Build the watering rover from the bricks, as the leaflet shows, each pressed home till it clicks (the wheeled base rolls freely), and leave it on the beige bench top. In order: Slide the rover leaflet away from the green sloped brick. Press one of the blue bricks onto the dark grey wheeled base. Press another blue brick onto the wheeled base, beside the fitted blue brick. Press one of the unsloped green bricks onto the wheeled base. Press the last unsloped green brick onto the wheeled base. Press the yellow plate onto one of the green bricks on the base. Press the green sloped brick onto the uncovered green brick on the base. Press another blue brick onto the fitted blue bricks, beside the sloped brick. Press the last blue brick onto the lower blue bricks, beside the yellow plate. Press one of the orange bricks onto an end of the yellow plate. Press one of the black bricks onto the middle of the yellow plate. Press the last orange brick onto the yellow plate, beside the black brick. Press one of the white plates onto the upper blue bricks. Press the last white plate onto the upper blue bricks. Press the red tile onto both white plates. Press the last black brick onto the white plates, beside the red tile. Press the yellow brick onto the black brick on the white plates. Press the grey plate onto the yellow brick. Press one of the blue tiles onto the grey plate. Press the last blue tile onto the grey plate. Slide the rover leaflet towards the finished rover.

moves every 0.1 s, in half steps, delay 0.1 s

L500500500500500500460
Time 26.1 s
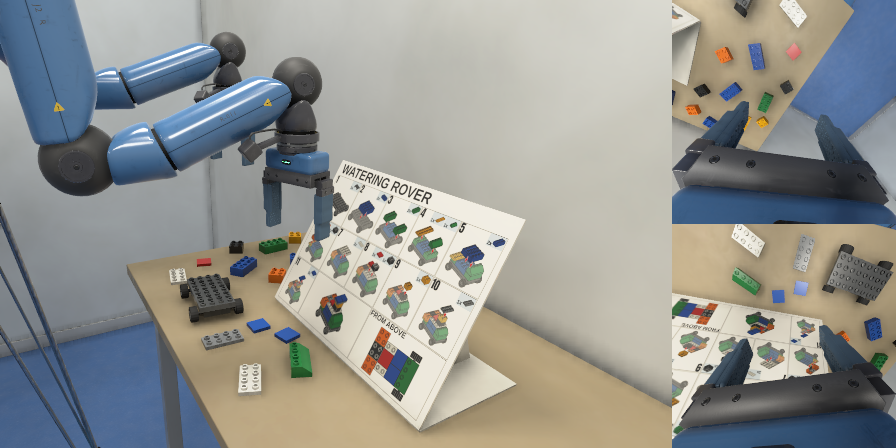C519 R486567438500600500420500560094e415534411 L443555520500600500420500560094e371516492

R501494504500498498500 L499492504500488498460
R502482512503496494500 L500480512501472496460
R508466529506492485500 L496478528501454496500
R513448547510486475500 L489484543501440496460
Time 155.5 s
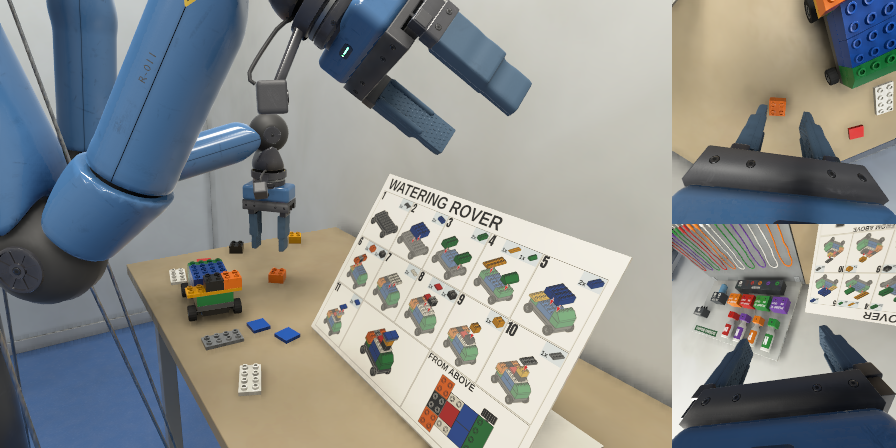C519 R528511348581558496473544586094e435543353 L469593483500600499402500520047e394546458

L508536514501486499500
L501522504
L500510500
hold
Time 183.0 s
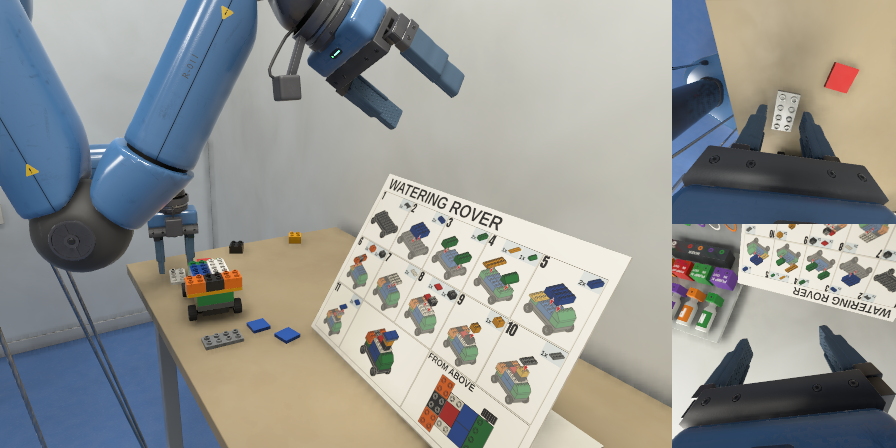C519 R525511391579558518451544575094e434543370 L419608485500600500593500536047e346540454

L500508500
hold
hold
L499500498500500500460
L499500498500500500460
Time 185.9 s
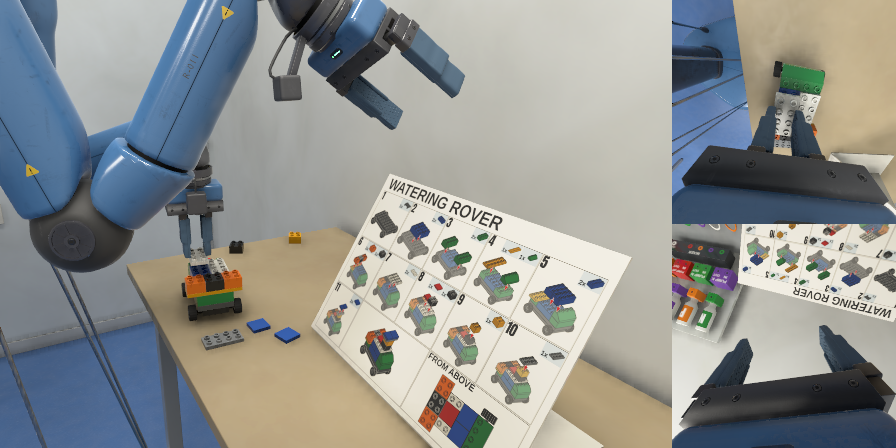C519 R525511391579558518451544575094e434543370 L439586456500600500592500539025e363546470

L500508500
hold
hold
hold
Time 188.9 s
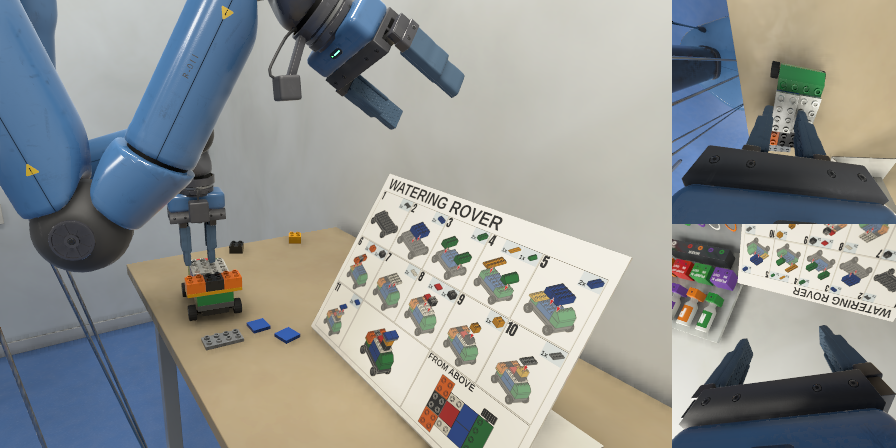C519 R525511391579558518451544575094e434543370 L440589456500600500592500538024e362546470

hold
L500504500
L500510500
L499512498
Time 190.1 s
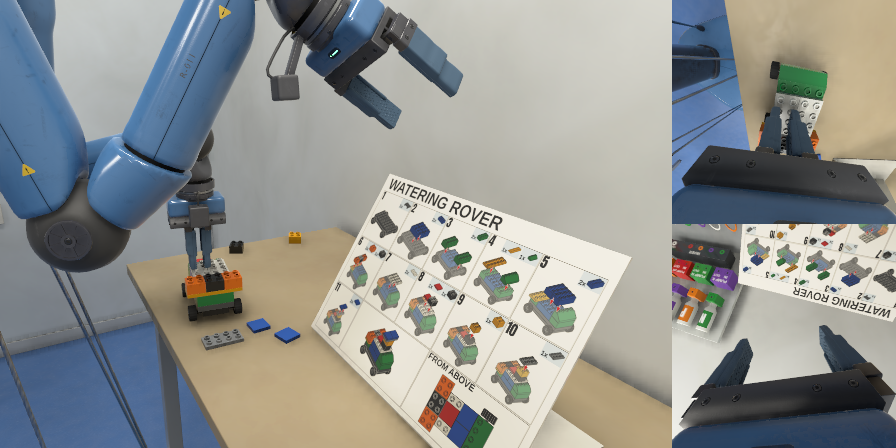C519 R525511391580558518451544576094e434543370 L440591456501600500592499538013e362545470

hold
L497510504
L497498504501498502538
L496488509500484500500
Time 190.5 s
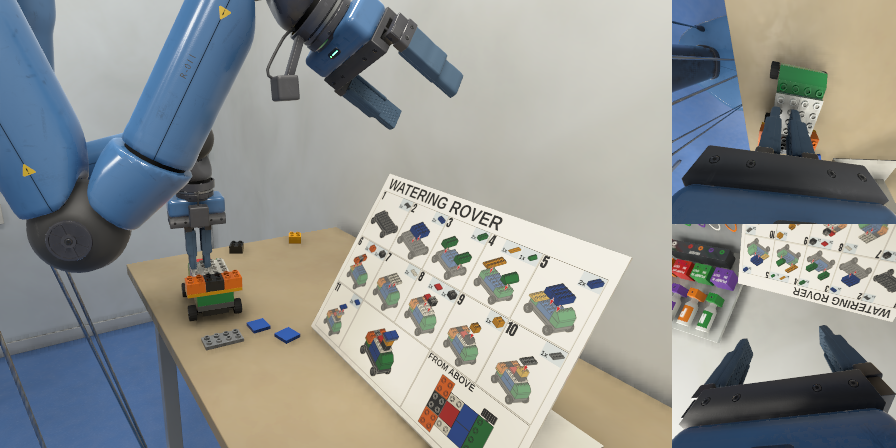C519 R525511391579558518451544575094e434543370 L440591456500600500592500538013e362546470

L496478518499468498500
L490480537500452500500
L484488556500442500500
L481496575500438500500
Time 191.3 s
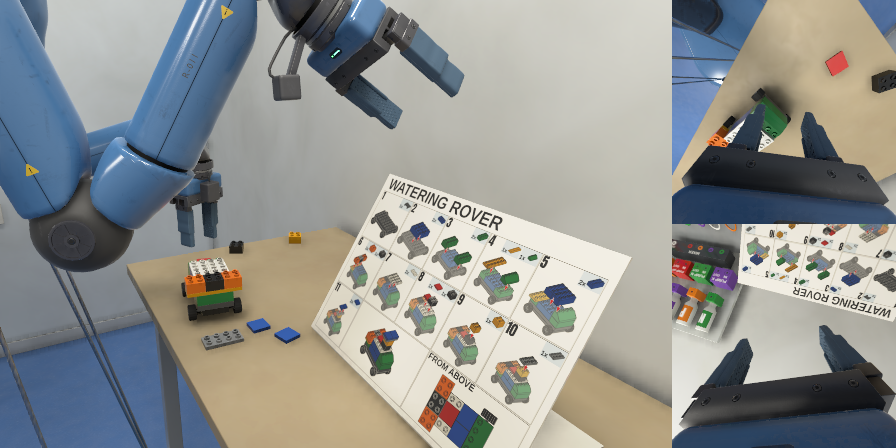C519 R525511391579558518451544575094e434543370 L434587480500600499544501590051e357545463

L481508584503438501500
L484522569501440502500
L488536556501442502500
L491544539503456501500
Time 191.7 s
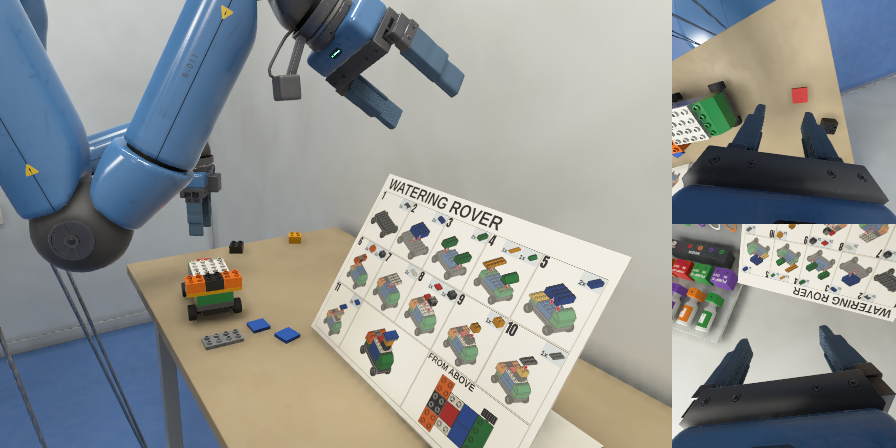C519 R525511391579558518451544575094e434543370 L429590499500600499497501600051e362545458

L494546523502472499500
L497534511500486500500
L499518503
L501508502502500499500
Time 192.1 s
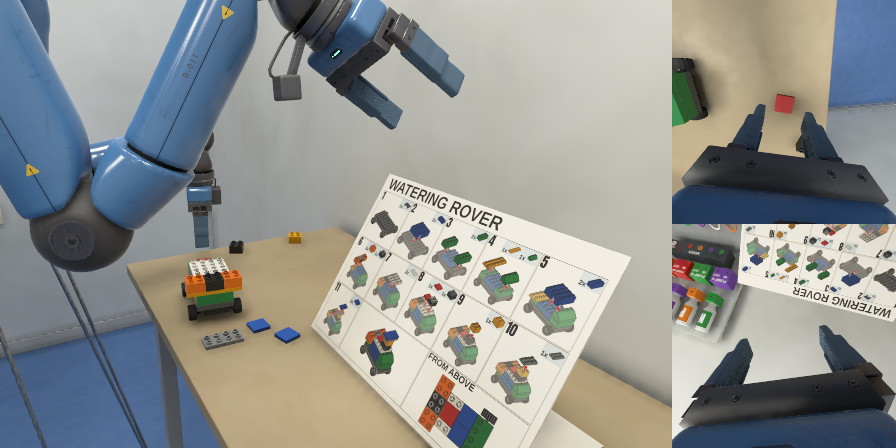C519 R525511391579558518451544575094e434543370 L428599505500600499472501596051e364545458

hold
hold
hold
L501532497501500502500
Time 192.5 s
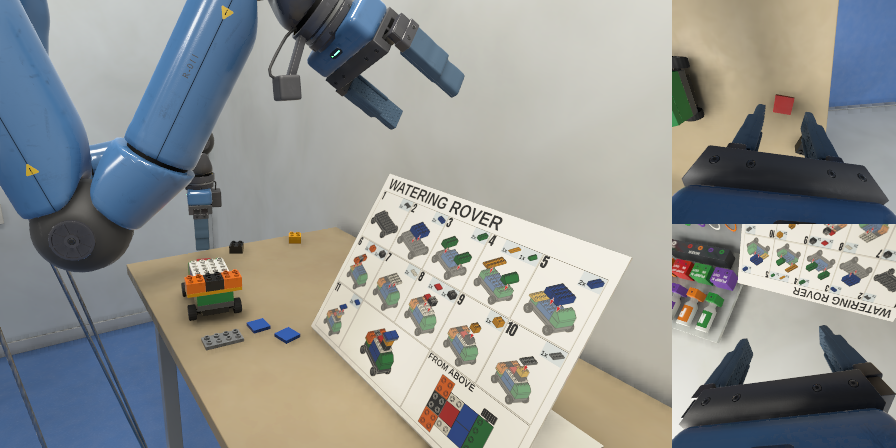C519 R525511391579558518451544575094e434543370 L428600505500600500472501596051e364545458

L502560499
L500550500
L500526500
hold
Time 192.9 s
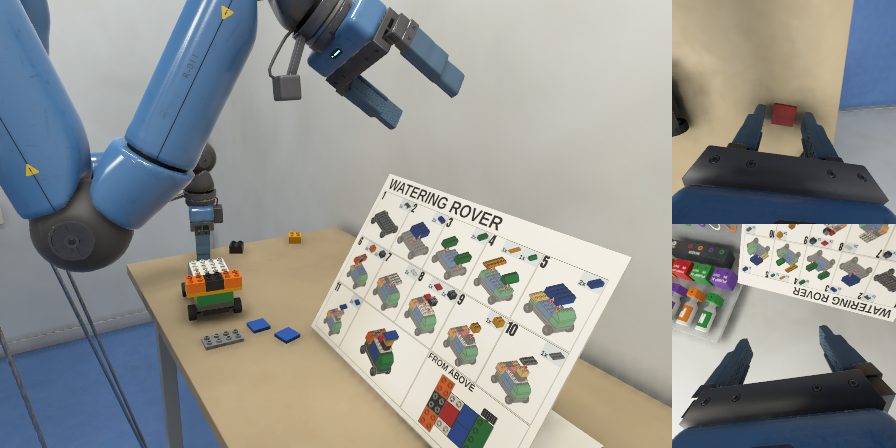C519 R525511391579558518451544575094e434543370 L428610505499600500472500596051e364545458

hold
L500500500500500500460
L500500500500500500460
L500500500500500500460
hold
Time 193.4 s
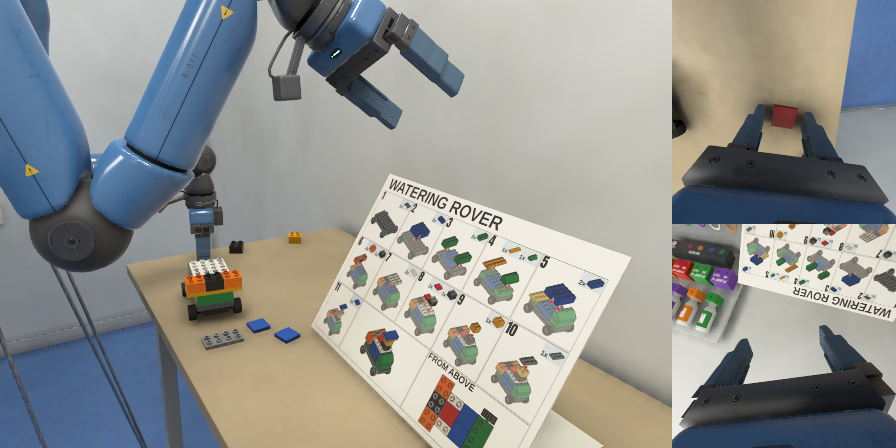C519 R525511391579558518451544575094e434543370 L428611505500600500472500596051e364545458

hold
L500498500500500500460
hold
L500500500
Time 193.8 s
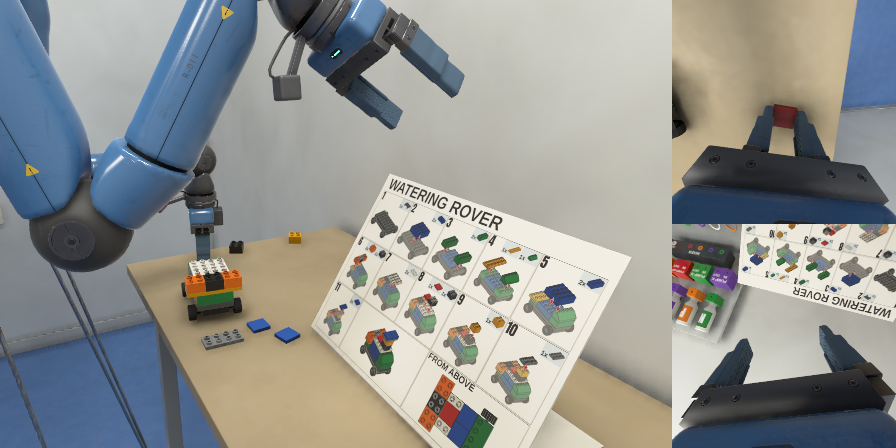C519 R525511391579558518451544575094e434543370 L428611505500600500472500596031e364545458

hold
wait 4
L501484497500506500500
L503466489500516500500
L509442470500538500500
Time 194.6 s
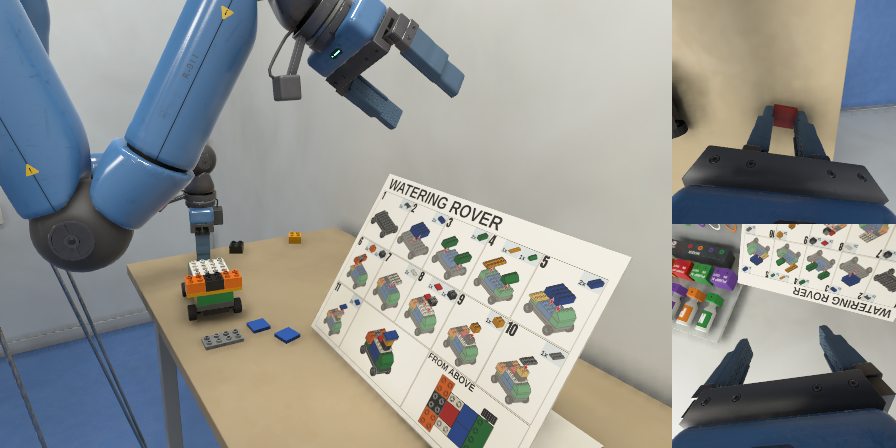C519 R525511391579558518451544575094e434543370 L428609505500600500474500597031e364545458

L515424451500556500500
L523422427500564500500
L531430407500566500500
L535450394498568501500
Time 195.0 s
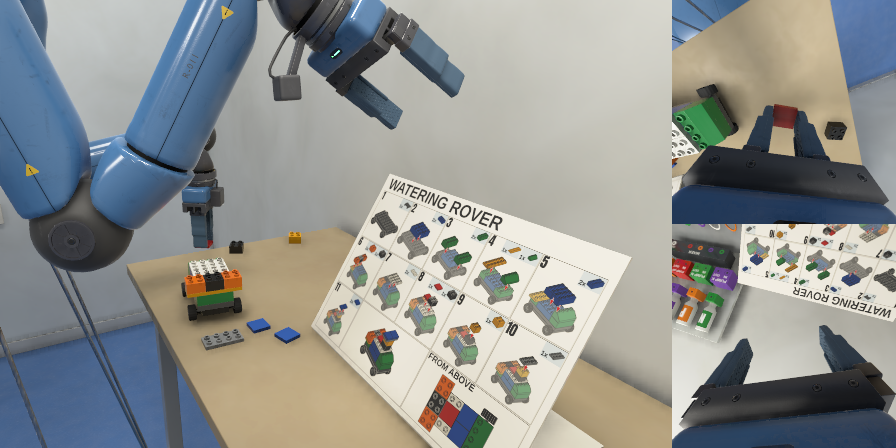C519 R525511391579558518451544575094e434543370 L432594494500600501512499599031e360545459

L537468389497568499500
L537484393497568499500
L534496401498566501500
L528502415498566501500
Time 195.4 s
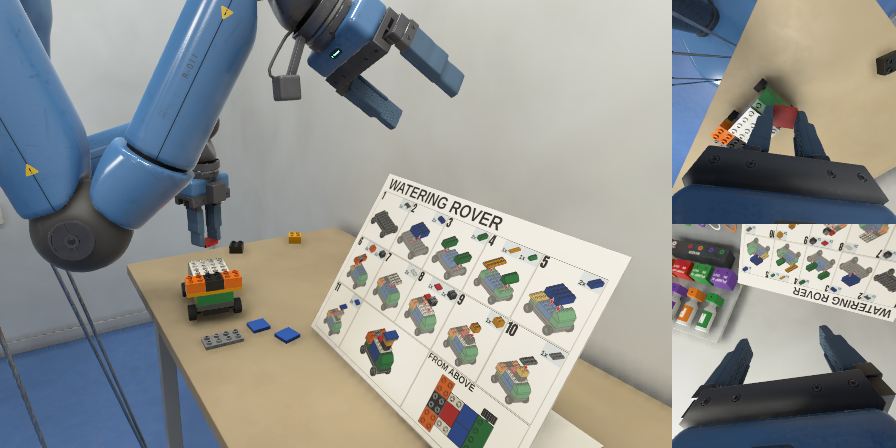C519 R525511391579558518451544575094e434543370 L440586471500600501560499580031e362545466

L521502433497562499500
L516500453497550499500
L509502470500534500500
L503506485500518500500
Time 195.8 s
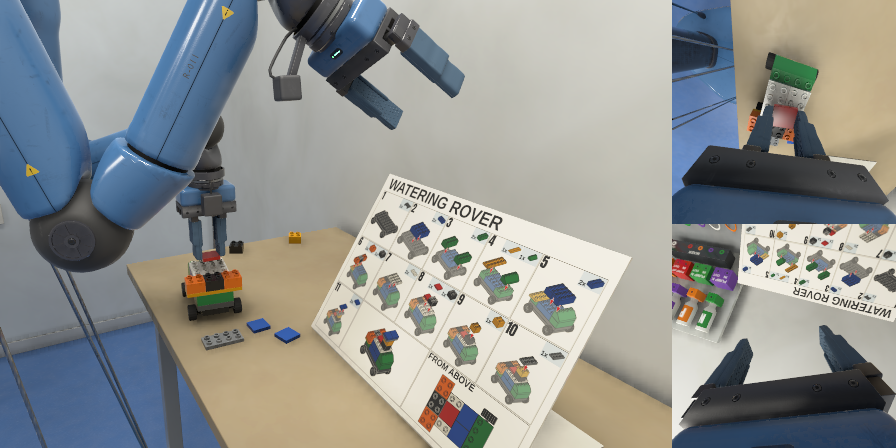C519 R525511391579558518451544575094e434543370 L445586456500600500589500546031e368546469

L502510495
L500508500
hold
hold
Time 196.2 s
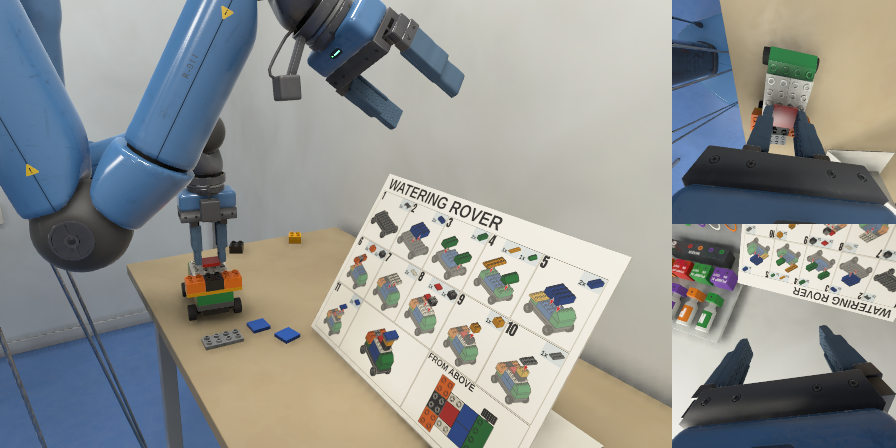C519 R525511391579558518451544575094e434543370 L445588454500600500592500539031e368546469

L500500500
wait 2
L500504500
L498508501
L498508501
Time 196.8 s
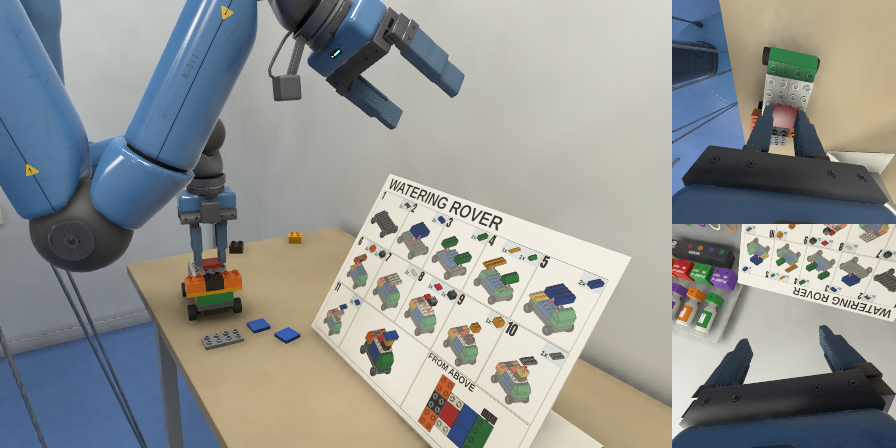C519 R525511391579558518451544575094e434543370 L445589454500600500592500539031e368546469

L500508500
L500506500
L500504500
hold
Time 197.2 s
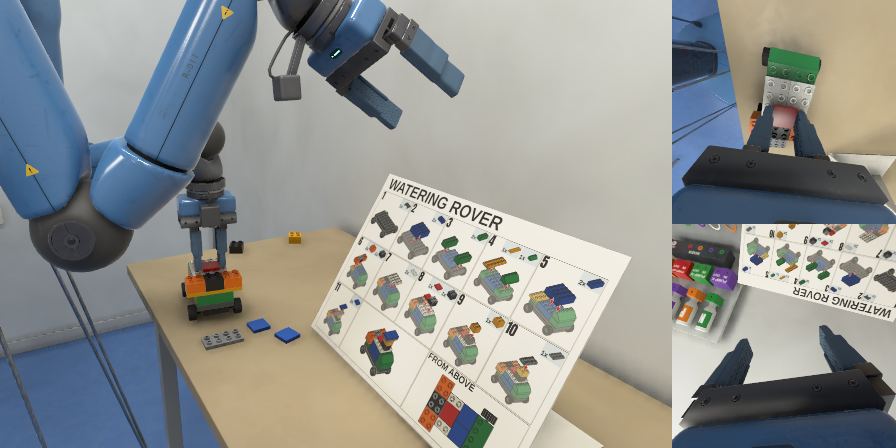C519 R525511391579558518451544575094e434543370 L445591454500600500592500539031e368546469

L500502500
hold
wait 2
L498506501
L498512501
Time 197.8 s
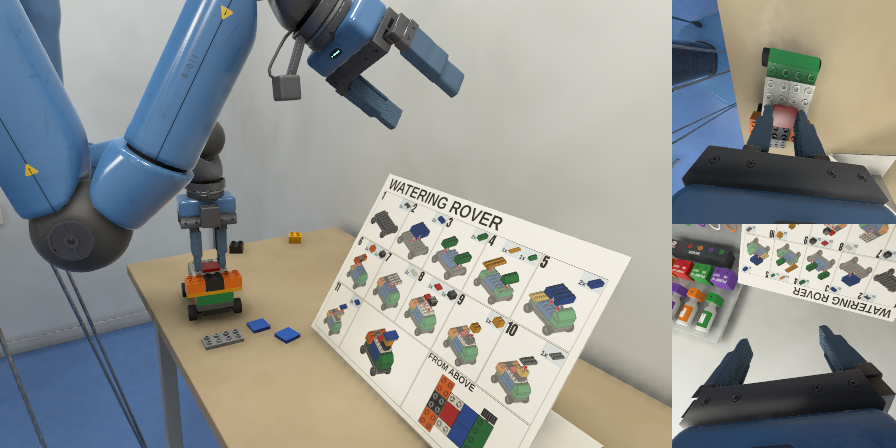C519 R525511391579558518451544575094e434543370 L445591454500600500592500539031e368546469

L498516501
L500516500
L498516501
L499520503
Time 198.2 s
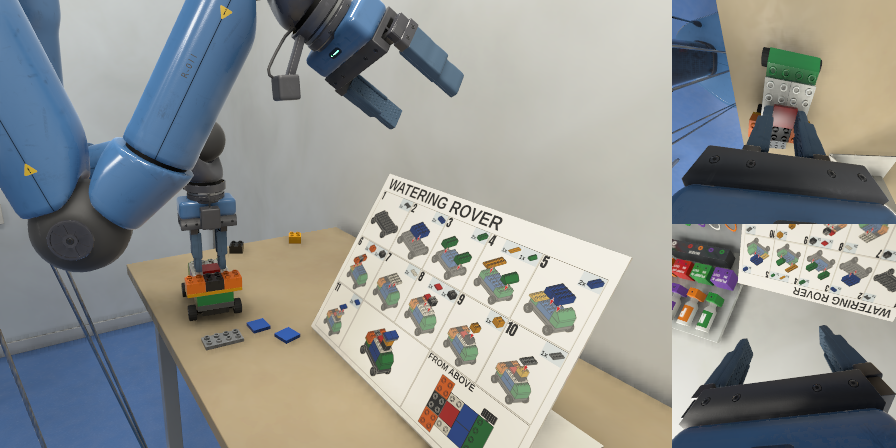C519 R525511391579558518451544575094e434542370 L445591454500600500592500539031e368546469

hold
hold
hold
L499510503
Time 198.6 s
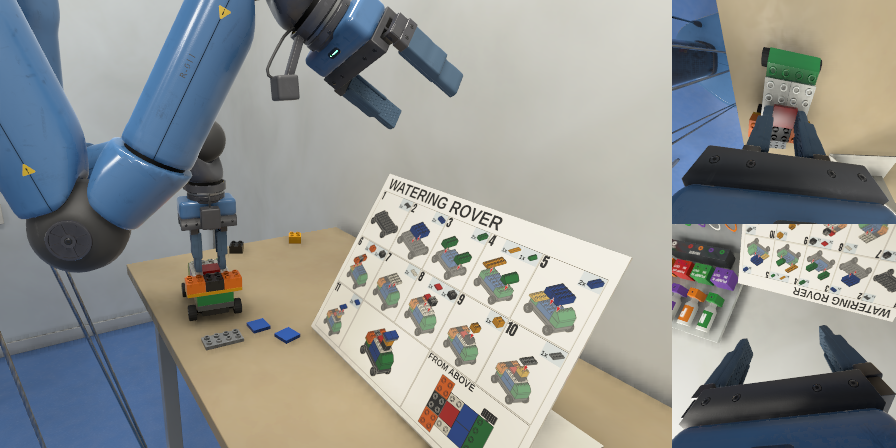C519 R525511391580558518451544575094e434543370 L445591454500600500592500539031e368546469

L499500503500500500510
L498498501500500500508
hold
hold
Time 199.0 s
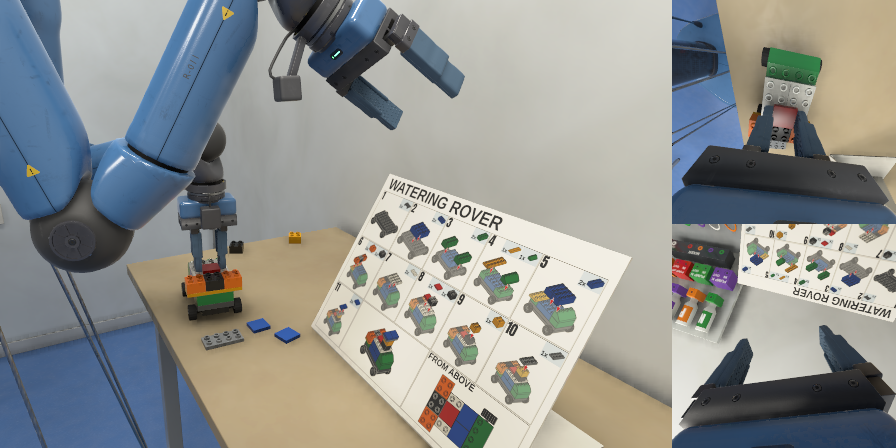C519 R525511391579558518451544575094e434543370 L445591454500600500592500539031e367546469

hold
L500498500
hold
hold
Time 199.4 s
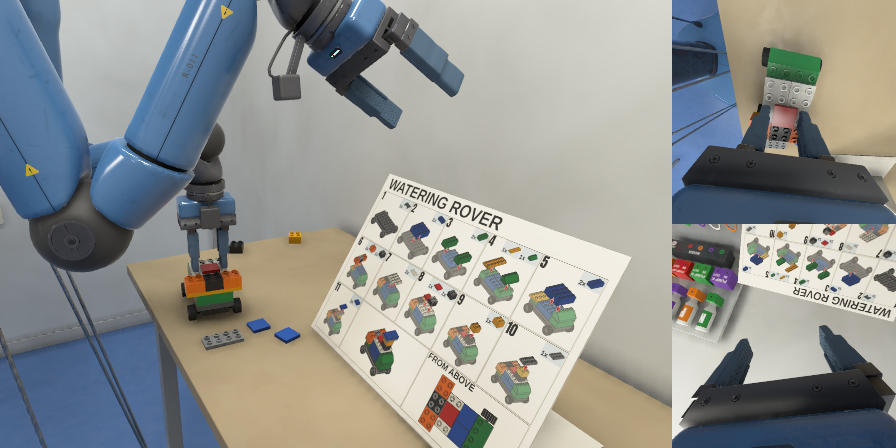C519 R525511391579558518451544575094e434543370 L445591454500600500592500539039e367546469

L501498502500500500508
L499488507500496500500
L500480518500492500500
L498480539500480500500
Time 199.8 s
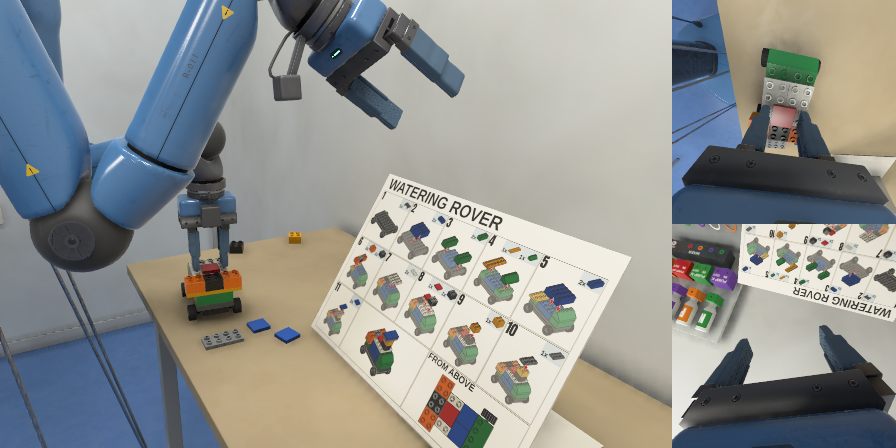C519 R525511391579558518451544575094e434543370 L445590455500600500592500540039e367546469

L498486562500468500500
L497494585500456500500
L498498605500448500500
L497500616501442502500
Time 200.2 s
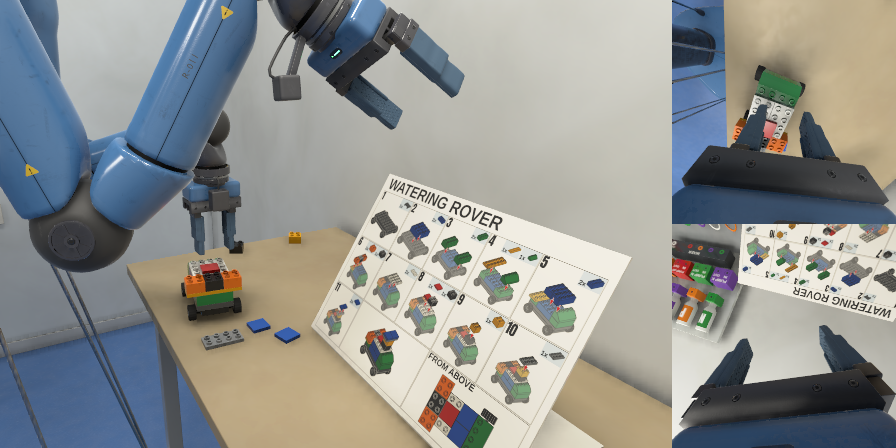C519 R525511391579558518451544575094e434543370 L445587468500600500580500560047e367546467

L496500619503438501500
L499500620502438499500
L498502618502440499500
L497504612503444501500
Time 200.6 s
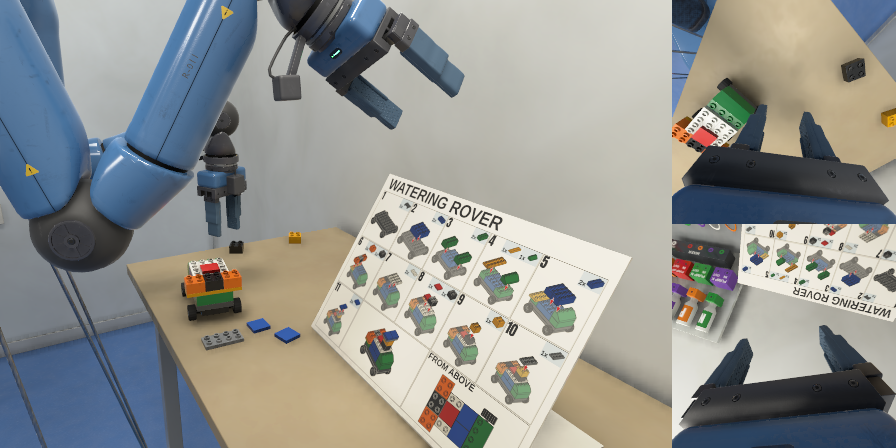C519 R525511391579558518451544575094e434543370 L444587494500600499545501589047e372547465

L499508602501448502500
L500522586501456502500
L499538568503466501500
L499548546502476499500
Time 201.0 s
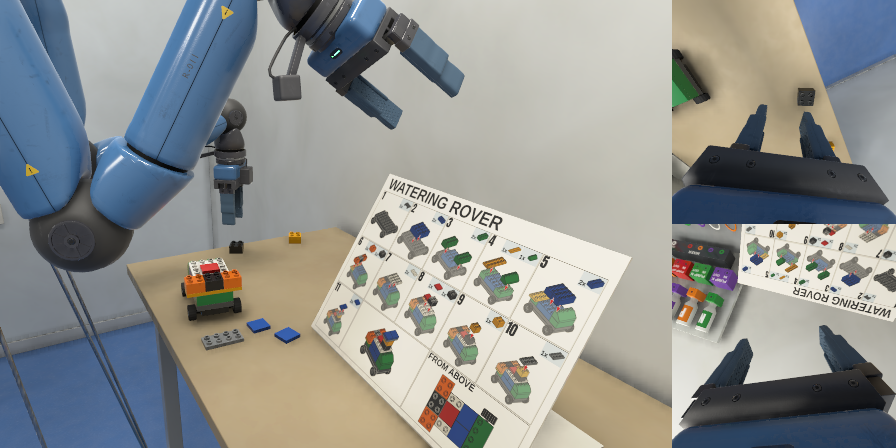C519 R525511391579558518451544575094e434543370 L444590516500600499507501600047e381547470

L500546527502486499500
L500534513
L500520504502498499500
hold
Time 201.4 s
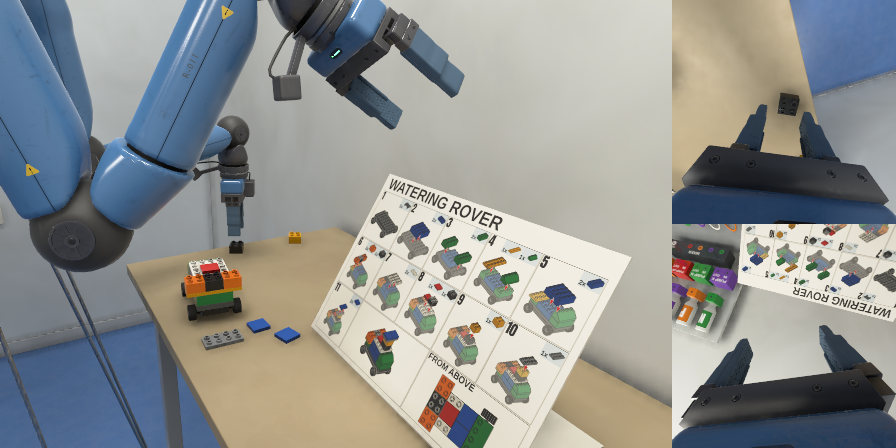C519 R525511391579558518451544575094e434543370 L443599524500600500495500600047e382546472

hold
hold
L498518505
L498534510501498502500
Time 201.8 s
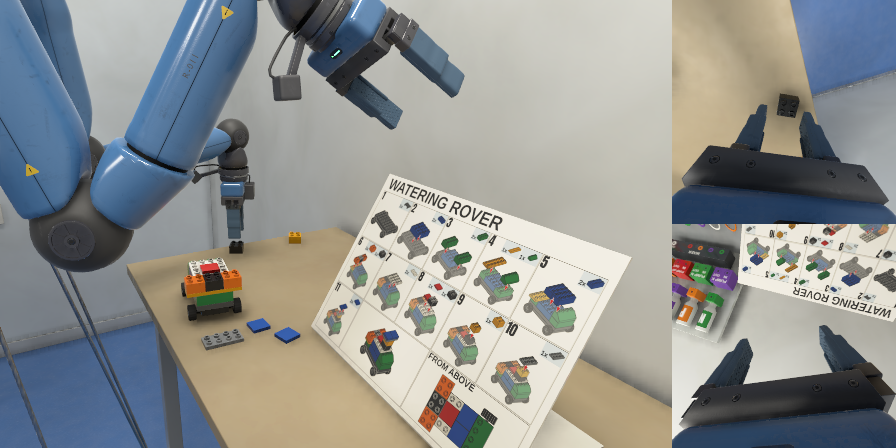C519 R525511391579558518451544575094e434543370 L443600524501600500494500600047e382546472

L497530508
L499518503500498500500
L500508500
hold
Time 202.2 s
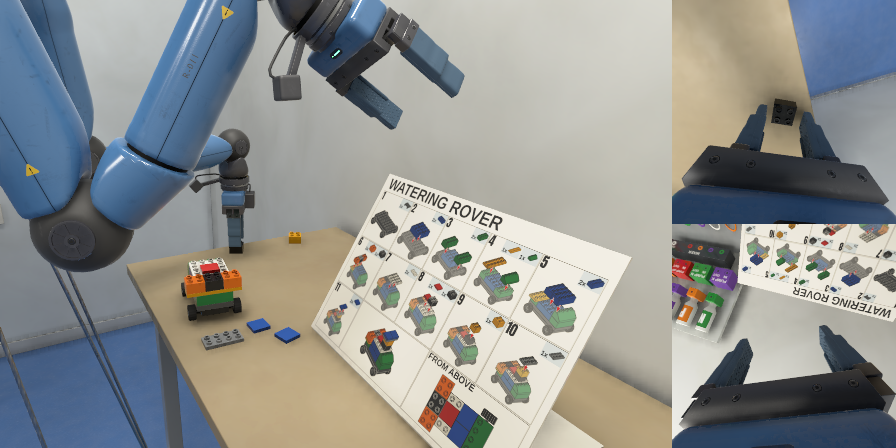C519 R525511391579558518451544575094e434543370 L443606525500600500493500600047e383546473

hold
L500500500500500500460
L500500500500500500460
L500500500500500500460
L500498500500500500460
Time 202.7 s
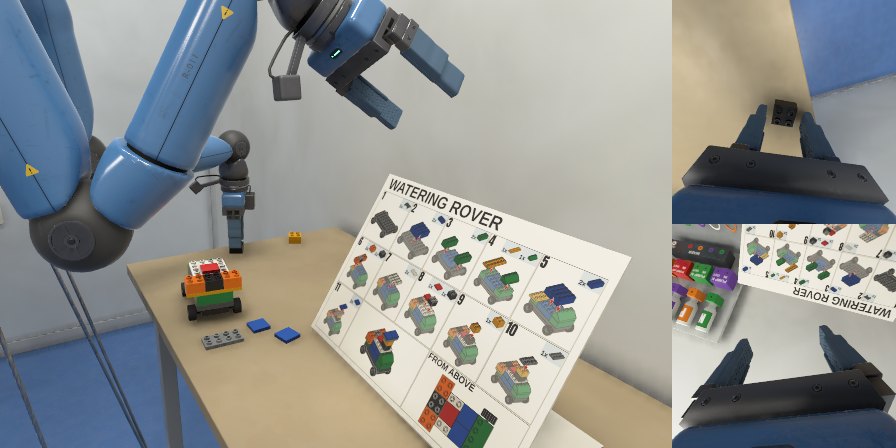C519 R525511391579558518451544575094e434543370 L443607525500600500493500600042e383546473

L500498500500500500473
hold
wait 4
L500494500
L500490500
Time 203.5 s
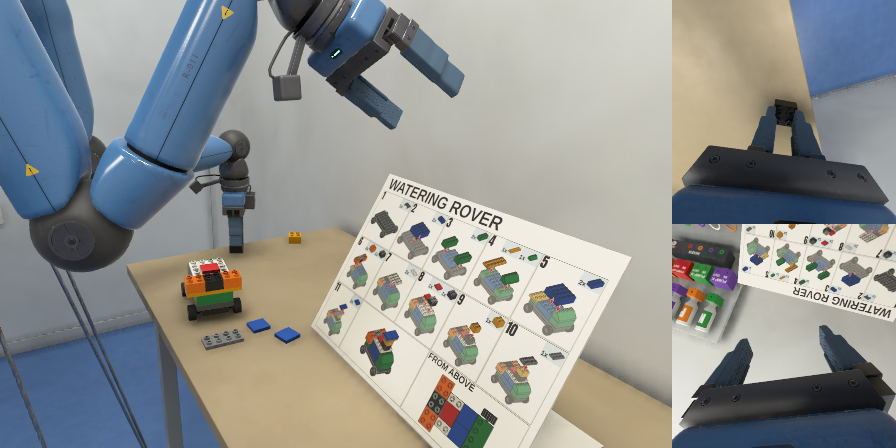C519 R525511391579558518451544575094e434543370 L443606525500600500493500600025e383546473

L499488498
L499490498
L500494500
hold
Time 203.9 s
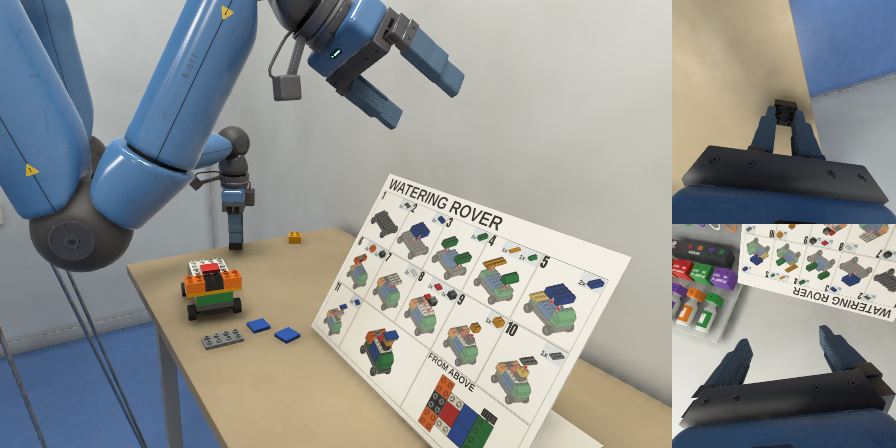C519 R525511391579558518451544575094e434543370 L443604525500600500493500600025e383546473

hold
hold
R500494500 L500496500
R500482500e500482500 L500482500e500482500
R500466500e497464499 L500464500e500464500
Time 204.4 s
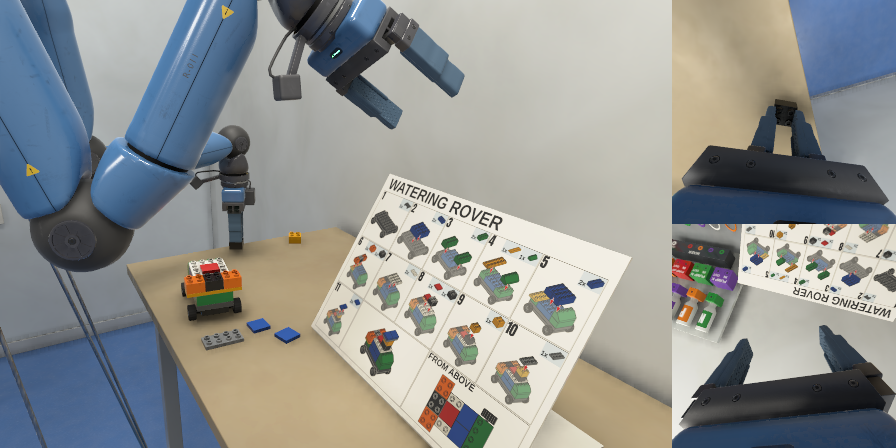C519 R525510391579558518451544575094e435542370 L443604525500600500493500600025e383546473

R497456499e500456500 L500456500e500456500
R497458499e500458500 L499458498e499460498
R500466500e495464498 L499466498e499462498
R500482500e495478498 L500482500e499478498
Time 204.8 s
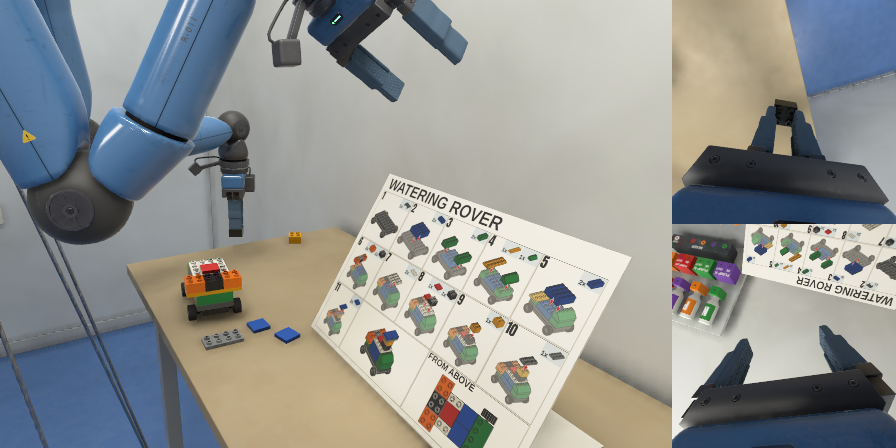C519 R525502391579558518451544575094e435534370 L443595525500600500493500600025e383538473

L500496500
hold
hold
hold
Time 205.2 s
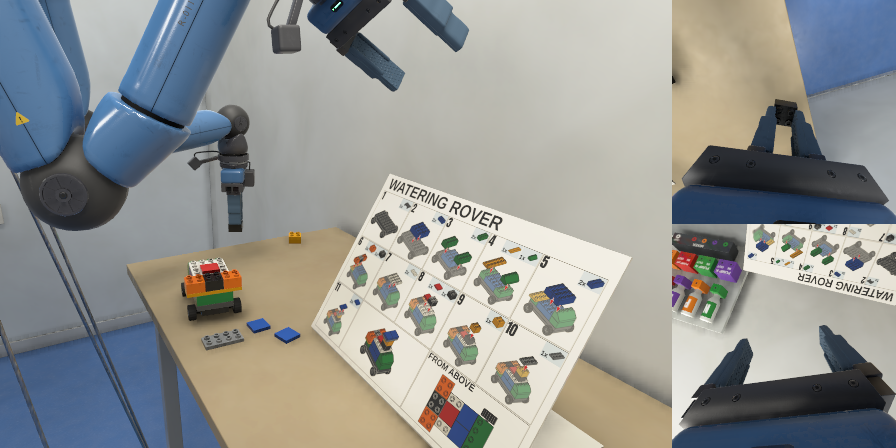C519 R525500391579558518451544575094e434531370 L443593525500600500493500600025e383535473

L499484489
L499468471500496500500
L497456447500492500500
L496454423499490498500
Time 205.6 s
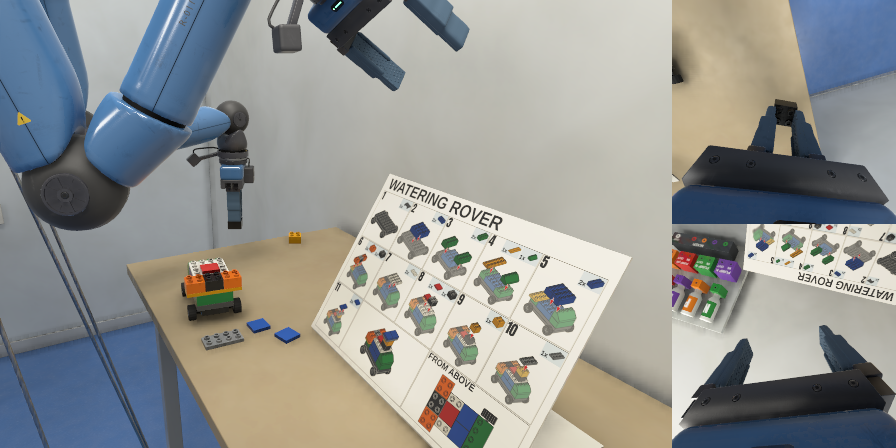C519 R525499391579558518451544575094e434531370 L443589522500600500491500600025e382535471

L495466399499486498500
L496484383498484501500
L496494376498482501500
L497498373497482499500
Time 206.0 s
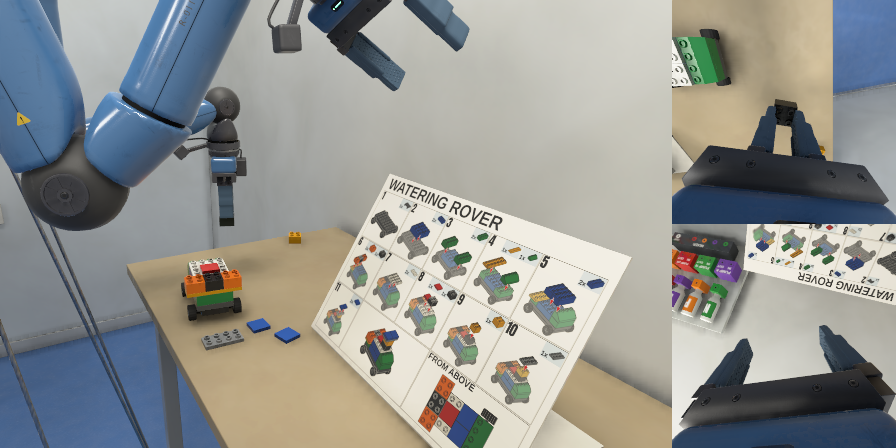C519 R525499391579558518451544575094e434531370 L443582501500600501481499598025e372535465

L496502380497482499500
L497502389497484499500
L498500404497486499500
L499500424498490501500
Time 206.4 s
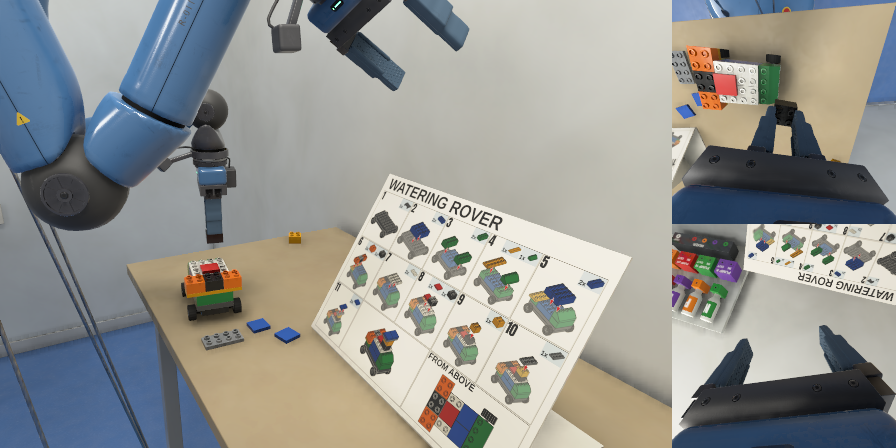C519 R525499391579558518451544575094e434531370 L442582475500600501468499595025e363534466

L499502446498492501500
L500504466
L501508484499498498500
L500510496
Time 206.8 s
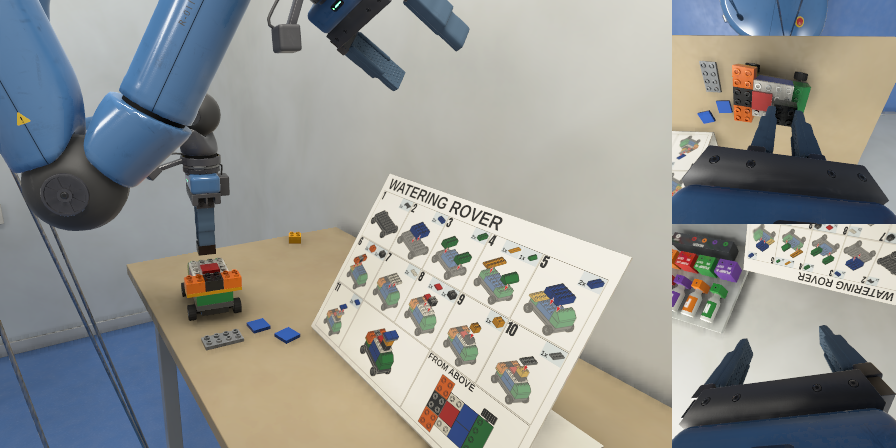C519 R525499391579558518451544575094e434531370 L441582462500600500463500593025e362534468

hold
L500502500
hold
hold
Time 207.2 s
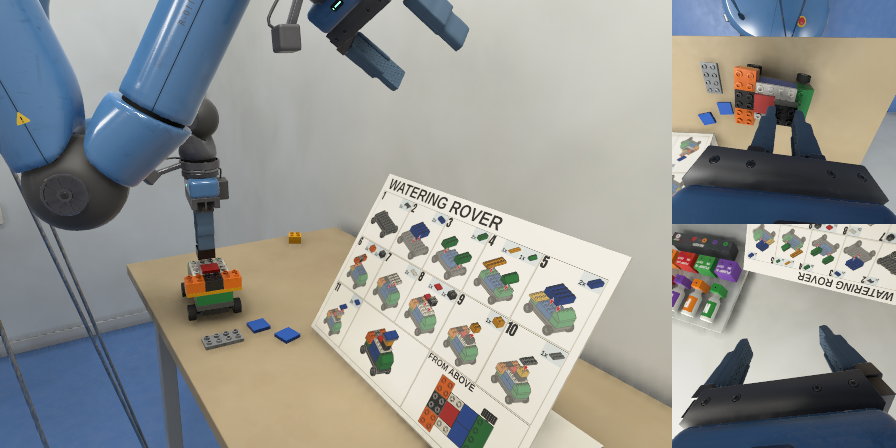C519 R525499391579558518451544575094e434531370 L441584461501600500462500593025e362534468

hold
L500502500499498503500
L503504501
L503508501
L500512500
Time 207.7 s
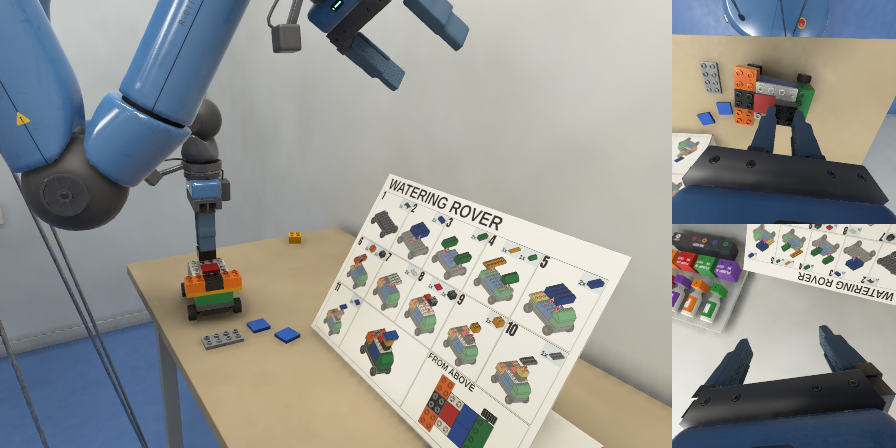C519 R525499391579558518451544575094e434531370 L442584461500600500461500592025e363534468

L499510498
hold
L498504501
L498506501
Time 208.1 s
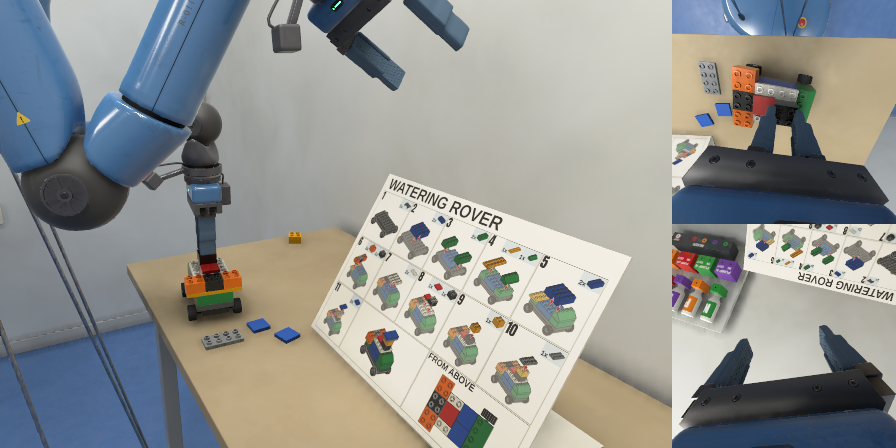C519 R525499391579558518451544575094e434531370 L442586461500600500462500592025e363534468

hold
hold
L500506500
L500510500
